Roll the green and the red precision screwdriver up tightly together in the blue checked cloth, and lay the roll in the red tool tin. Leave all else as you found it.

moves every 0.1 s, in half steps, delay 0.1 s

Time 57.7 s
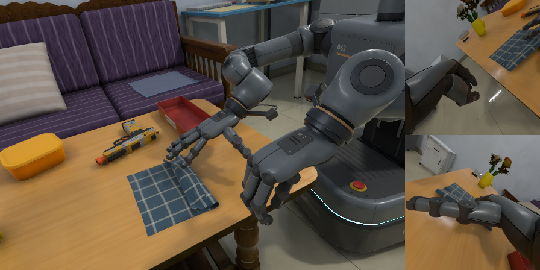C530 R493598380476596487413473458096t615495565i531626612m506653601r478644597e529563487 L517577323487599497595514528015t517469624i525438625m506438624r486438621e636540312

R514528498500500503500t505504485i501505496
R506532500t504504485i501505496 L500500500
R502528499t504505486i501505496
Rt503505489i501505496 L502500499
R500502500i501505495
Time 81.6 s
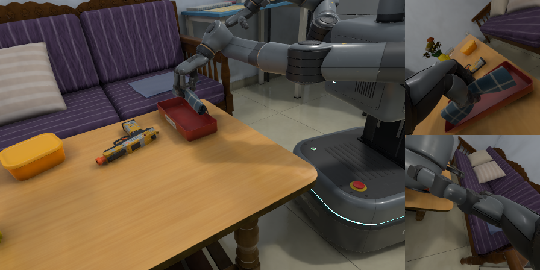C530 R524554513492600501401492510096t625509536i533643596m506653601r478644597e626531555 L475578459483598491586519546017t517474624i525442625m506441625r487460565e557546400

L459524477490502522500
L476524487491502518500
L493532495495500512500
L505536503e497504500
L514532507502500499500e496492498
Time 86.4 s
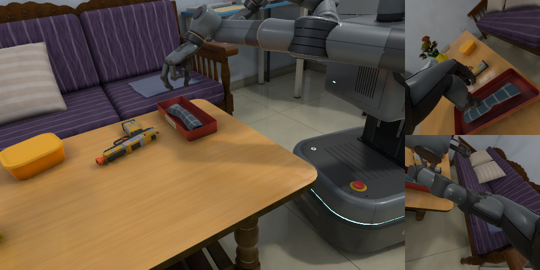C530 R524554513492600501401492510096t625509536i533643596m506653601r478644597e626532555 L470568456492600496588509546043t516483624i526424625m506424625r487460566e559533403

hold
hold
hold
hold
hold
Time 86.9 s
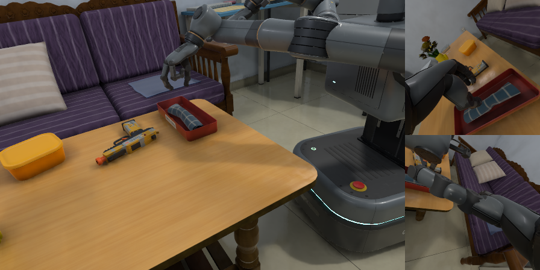C530 R524554513492600501401492510096t625509536i533643596m506653601r478644597e626532555 L470568456492600496588509546043t516483624i526424625m506424625r487460566e559533403

done
